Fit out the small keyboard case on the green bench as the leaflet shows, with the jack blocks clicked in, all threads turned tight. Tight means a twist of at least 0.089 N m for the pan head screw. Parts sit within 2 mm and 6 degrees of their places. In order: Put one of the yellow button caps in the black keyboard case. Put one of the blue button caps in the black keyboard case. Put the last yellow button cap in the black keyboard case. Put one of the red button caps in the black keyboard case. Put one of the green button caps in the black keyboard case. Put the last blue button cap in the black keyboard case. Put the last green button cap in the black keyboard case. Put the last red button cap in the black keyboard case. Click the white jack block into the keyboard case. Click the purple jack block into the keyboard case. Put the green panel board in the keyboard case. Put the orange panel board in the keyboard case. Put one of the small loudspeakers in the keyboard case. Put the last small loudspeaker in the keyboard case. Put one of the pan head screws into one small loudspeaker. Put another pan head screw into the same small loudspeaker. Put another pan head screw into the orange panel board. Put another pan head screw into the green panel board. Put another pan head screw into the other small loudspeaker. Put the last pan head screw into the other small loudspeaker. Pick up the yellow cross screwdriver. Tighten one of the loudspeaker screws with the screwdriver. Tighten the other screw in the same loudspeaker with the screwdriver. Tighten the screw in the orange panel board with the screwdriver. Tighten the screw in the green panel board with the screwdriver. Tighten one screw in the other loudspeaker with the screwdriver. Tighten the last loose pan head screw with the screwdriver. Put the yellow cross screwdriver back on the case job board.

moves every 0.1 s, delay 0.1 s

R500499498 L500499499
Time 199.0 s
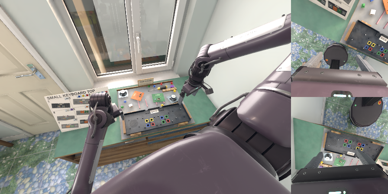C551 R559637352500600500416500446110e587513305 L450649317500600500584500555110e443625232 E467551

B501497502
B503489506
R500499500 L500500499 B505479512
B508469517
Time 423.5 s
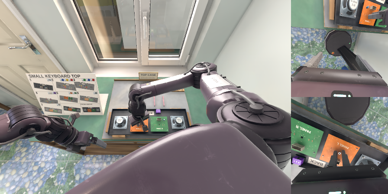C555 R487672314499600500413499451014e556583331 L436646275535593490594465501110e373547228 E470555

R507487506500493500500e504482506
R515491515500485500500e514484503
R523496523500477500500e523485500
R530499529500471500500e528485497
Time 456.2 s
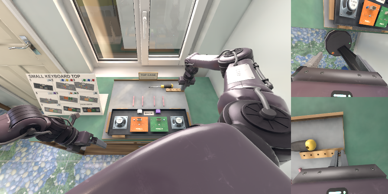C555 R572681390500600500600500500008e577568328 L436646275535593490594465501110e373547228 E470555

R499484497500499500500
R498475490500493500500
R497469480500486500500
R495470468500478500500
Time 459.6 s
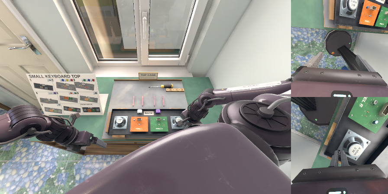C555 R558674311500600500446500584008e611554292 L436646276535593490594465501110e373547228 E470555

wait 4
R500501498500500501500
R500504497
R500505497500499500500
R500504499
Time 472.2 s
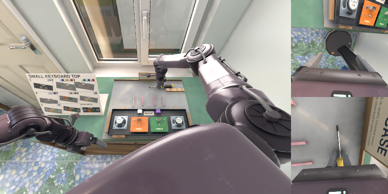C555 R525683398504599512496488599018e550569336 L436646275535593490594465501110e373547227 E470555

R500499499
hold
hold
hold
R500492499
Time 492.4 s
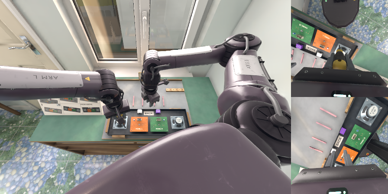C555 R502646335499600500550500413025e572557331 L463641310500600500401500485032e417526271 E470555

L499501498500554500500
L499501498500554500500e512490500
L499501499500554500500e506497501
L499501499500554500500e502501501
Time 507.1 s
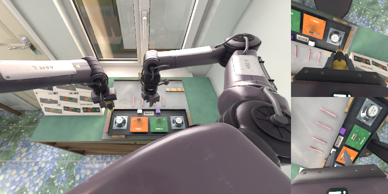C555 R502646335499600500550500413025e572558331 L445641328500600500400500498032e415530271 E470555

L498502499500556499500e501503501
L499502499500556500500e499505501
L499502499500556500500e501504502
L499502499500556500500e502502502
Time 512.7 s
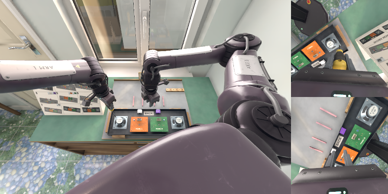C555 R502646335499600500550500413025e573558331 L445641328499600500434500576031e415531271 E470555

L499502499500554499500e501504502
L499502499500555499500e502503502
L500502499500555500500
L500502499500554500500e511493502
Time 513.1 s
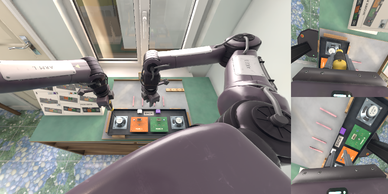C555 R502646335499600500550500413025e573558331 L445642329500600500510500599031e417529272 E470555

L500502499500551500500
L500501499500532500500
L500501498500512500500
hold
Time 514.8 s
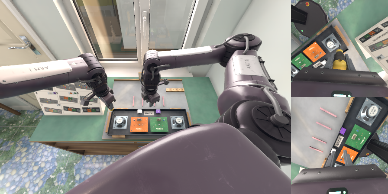C555 R502646335499600500550500413025e573557331 L445640328500600500412500547031e408540270 E470555

L501499498500447500500
L501499498500446500500e499510501
L501499499500446500500e501503501
L501499499500446500500e503501502
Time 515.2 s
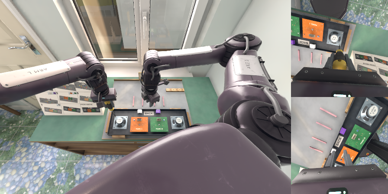C555 R502646335499600500550500413025e573557331 L446640328500600499405500468031e407544270 E470555

L501499499500446501500e503501502
L500499499500447501500e504498502
L500499499501447500500e502500501
L500499499501446500500e501503501
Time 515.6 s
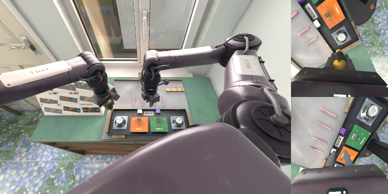C555 R502646335499600500550500413025e573558331 L446640328500600500458499409031e407544270 E470555

L500499499500446500500e502505502
L500499499500446500500e503502502
L500499499500446500500e505500503
L500499499500447500500e503501502
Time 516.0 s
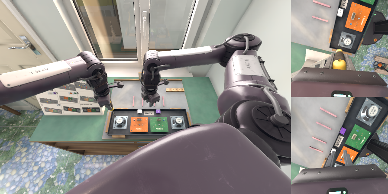C555 R502646335499600500550500413025e573557331 L446640328500600500528500404031e407545271 E470555

L499499499500447500500e503501502
L499500499500450500500e501504501
L499503499500468500500
L499506499500493500500
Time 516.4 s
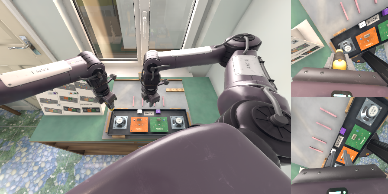C555 R502646335499600500550500413025e573558331 L446640328500600499591500458031e407546271 E470555

L500504498500521500500
L501503497500543500500e506490502
L501502497500553500500
L500501497500555500500
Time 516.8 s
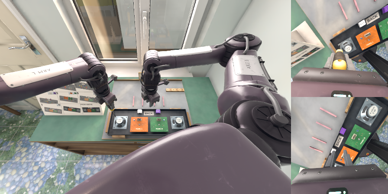C555 R502646335499600500550500413025e573558331 L446642329500600500568500426031e409542271 E470555

L500501497500555500500
L499501497500555500500
L499501498500555500500
L499501498500555500500
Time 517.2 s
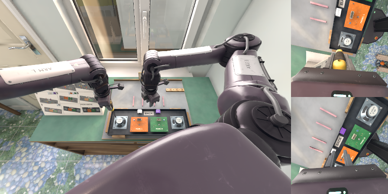C555 R502646335499600500550500413025e573558331 L446642328500600500492500400031e411537271 E470555

L499501497500555500500
L499501497500555500500e512485501
L499501498500555500500e509490501
L499502498500555500500e504498501
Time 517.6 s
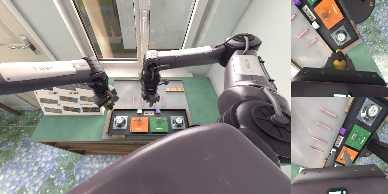C555 R502646335499600500550500413025e573558331 L446642328500600499421500438031e415531271 E470555

L499502498500555500500e502501501
L498501498500554499500e500503501
L498501498500554499500e499504501
L499501499500555500500e499504501
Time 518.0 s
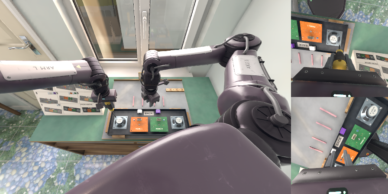C555 R502646335499600500550500413025e572558331 L445642328500600499401500515031e415531271 E470555

L499501499500555500500e501504502
L499501499500555500500e502503502
L499501499500554499500e501502501
L499501499500554499500e502503502
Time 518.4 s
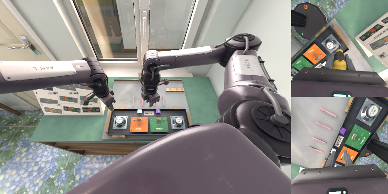C555 R502646335499600500550500413025e573558331 L445642328500600500444500583031e415531271 E470555

L500501499500555500500e503502502
L500501499500555500500e503502502
L500501499500554499500
L500502499500551499500
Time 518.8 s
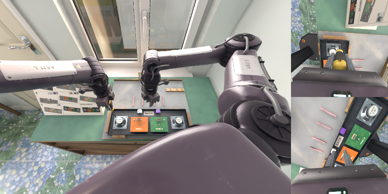C555 R502646335499600500550500413025e573557331 L445642329500600500523500597031e416530271 E470555

L500502499500532500500
L500501499500512500500
hold
hold
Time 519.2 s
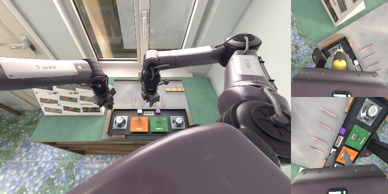C555 R502646335499600500550500413025e572558331 L445642329500600499557500582031e418528272 E470555

L500501498500498500500
L500499498500495500500
L500492498
L500484498
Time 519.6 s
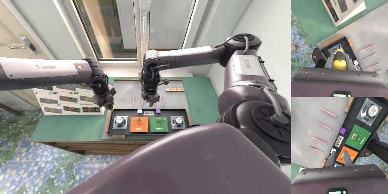C555 R502646335499600500550500413025e573557331 L445641329500600499554501584031e418527271 E470555

L500477498501502500500
L500474498501504500500
L500479498500503500500
L500487499499502500500
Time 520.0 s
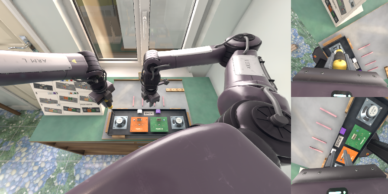C555 R502646335499600500550500413025e573557331 L445632329500600500557500582031e418521268 E470555

L499494499
hold
hold
hold
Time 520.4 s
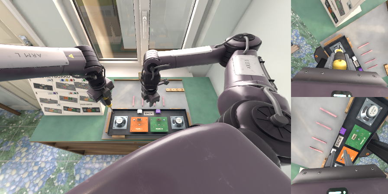C555 R502646335499600500550500413025e573557331 L445630328500600499558501582031e418520268 E470555

B500500498
B499501491
B498503482
B496504473
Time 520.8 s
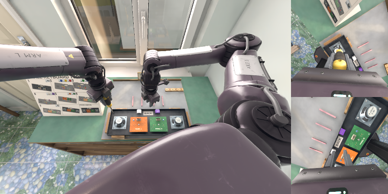C555 R502646335499600500550500413025e573557331 L445630328500600499558501582031e419520267 E470555

B495505464
L500498498 B495506455
B494508447
B493509441
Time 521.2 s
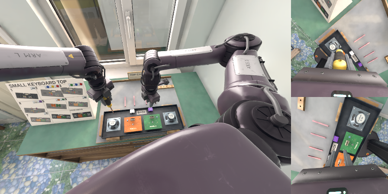C555 R502646335499600500550500413025e573557331 L445630328500600499558501582031e418520268 E470555

B492510436
B492510430
B492511426
B491512423
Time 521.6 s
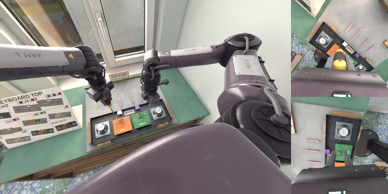C555 R502646335499600500550500413025e573557331 L445630328500600499558501582031e418520268 E470555

B491512421
B491512419
L500499498 B491512420
B491511422
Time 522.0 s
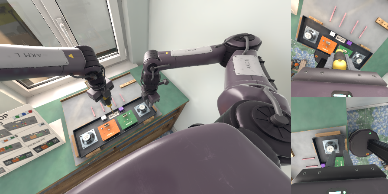C555 R502646335499600500550500413025e573557331 L445630328500600499558501582031e418520268 E470555

B491511424
B492511428
B492510433
B493509439
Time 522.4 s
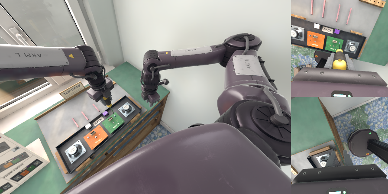C555 R502646335499600500550500413025e572557331 L445630329500600499558501582031e418520268 E470555

B494508445
B495507452
B495506460
B496505468
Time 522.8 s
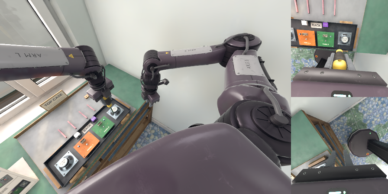C555 R502646335499600500550500413025e572557331 L445630329500600499558501582031e418520268 E470555

B497503477
B498502487
hold
hold
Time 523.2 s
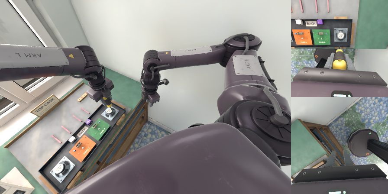C555 R502646335499600500550500413025e572557331 L445630329500600499558501582031e418520268 E470555

B500500500
E511500
E537500
E570500
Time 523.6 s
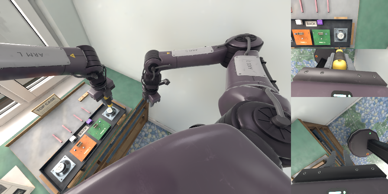C555 R507646335499600500546500411025e578557327 L450630331500600499562501579031e420520272 E473555

E602500
E624500
E632500
E624500
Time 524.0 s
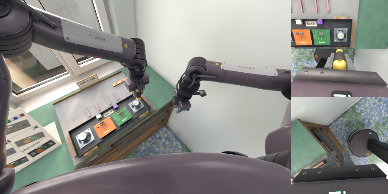C555 R554646317499600500499500400025e613557278 L502630341500600499591501541031e448520302 E501555

E601500
E566500
hold
hold
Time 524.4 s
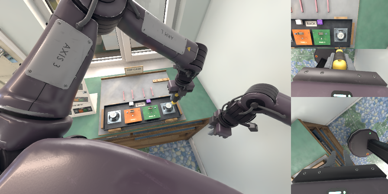C555 R580646292500600501464500407025e621557234 L540630332499600500600501506031e475520314 E521555

hold
hold
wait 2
L496498499500493500500
L492497499500484500500
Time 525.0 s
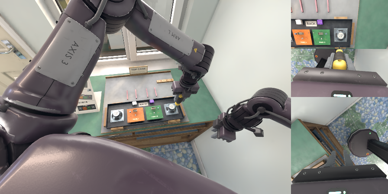C555 R581646290500600501463500407025e621557232 L541630331499600500600501506031e476520315 E522555

L487497499500473500500
L483497499500463500500
L480497500501455500500
L478497500501451500500
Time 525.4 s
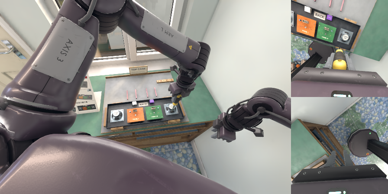C555 R581646290499600501463500407025e621557232 L535629331499600500586501550031e468522320 E522555

L478498499500450500500
L478499499500449500500
L478499498500449500500
L478499499500449500500
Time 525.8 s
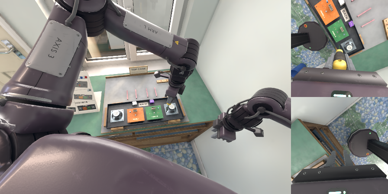C555 R581646290500600501463500407025e622557232 L526628331500600500527500596031e457527325 E522555

L478499499500449500500e480509506
L478499499500449500500
L479500499500450500500
L478501499500450500500
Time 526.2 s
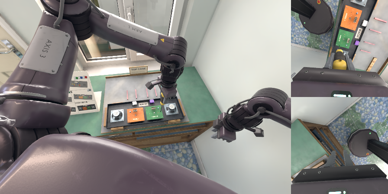C555 R581646290499600501463500407025e622557232 L517628331500600499452500587031e447531328 E522555

L478500499500449500500
L478500499500449500500e482502500
L478500499500449501500e485496498
L479500499500449501500e483501499
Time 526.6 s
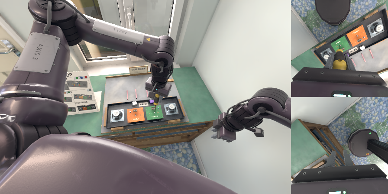C555 R581646290500600501463500407025e622557232 L508629331500600500404500529031e438533328 E522555

L479501499500449500500e482501498
L478502499500449500500e483500497
L478501499500449500500e482503497
L478501499500449500500e481507497
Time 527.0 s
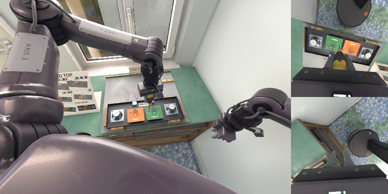C555 R581646290500600500463500407025e622558232 L499630331500600500411500453031e429534327 E522555

L479502499500449500500e482507497
L479503499500449500500e484500495
L479504499500450500500e484502495
L479504499500451500500e483507495
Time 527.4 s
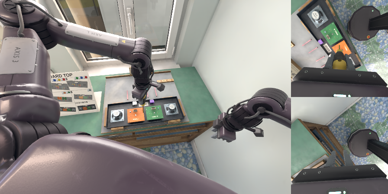C555 R582646290500600500463500407025e622557232 L490631331500600500470500405031e420535324 E522555

L481504499500454500500
L483504499500459500500
L486505499500467500500
L489506499500474500500
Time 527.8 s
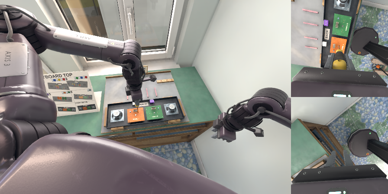C555 R582646290500600500463500407025e622557232 L482633331500600500534500406031e413540322 E522555

L493506499500482500500
L496506499500490500500
L498503499500496500500
hold
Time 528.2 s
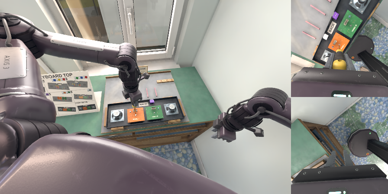C555 R582646291500600500463500407025e622557232 L480636331500600500555500417031e411542322 E522555

hold
hold
hold
hold
L500499499
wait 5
L500502499500499501500
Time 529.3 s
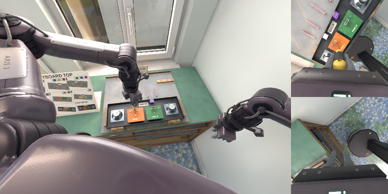C555 R582646290500600500463500407025e622557232 L480636331500600500555500417031e411542322 E522555

L501505499
L500506499e504498502
L499505499e502498501
L500503499
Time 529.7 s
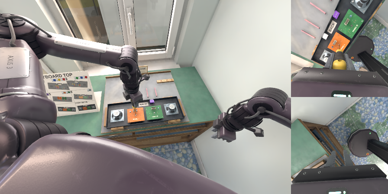C555 R582646290500600500463500407025e622557232 L480638331499600500556500417031e412541322 E522555

L500502499
hold
hold
L499502498500523499500
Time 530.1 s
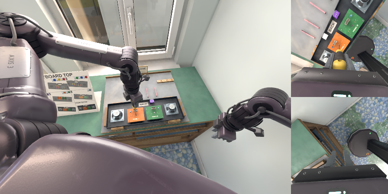C555 R582646291500600501463500407025e622557232 L480639331499600500556500417031e413541323 E522555

L499502498500547499500
L499502498500555500500e503495501
L499502498500556500500
L499502498500557500500e503493500
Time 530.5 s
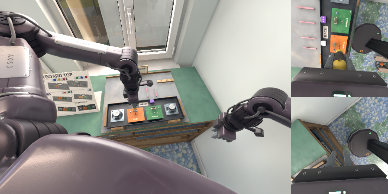C555 R582646291500600501463500407025e622558233 L480639331500600500494500400031e413540323 E522555

L499502498500556500500
L498502498500556500500
L498502498500556500500e503492500
L498502499499556500500
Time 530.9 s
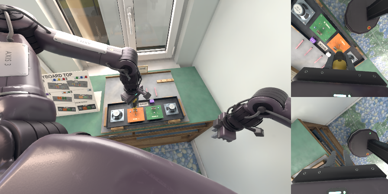C555 R582646291500600501463500407025e622557232 L480639330500600500421500438031e414536322 E522555

L498502499499556500500e500502501
L498502499500556500500
L498502499500556500500
L498502499500557500500e500503501
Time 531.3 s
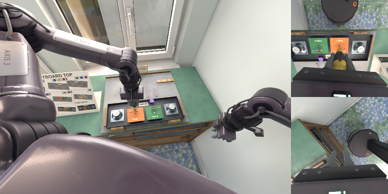C555 R582646291500600501463500407025e622557232 L479639330499600500402499517031e414536322 E522555

L498502500500557500500
L498502500499556500500
L499502500499556500500
L499502500500556500500e499504501
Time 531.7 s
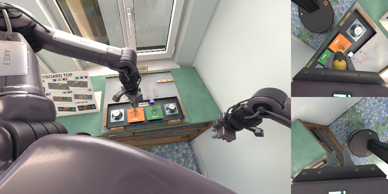C555 R582646291500600501463500407025e622558232 L479639331499600500448500585031e414536322 E522555

L499502500500556499500
L499502500500556499500
L500502500500556500500e502502502
L500502500500556500500
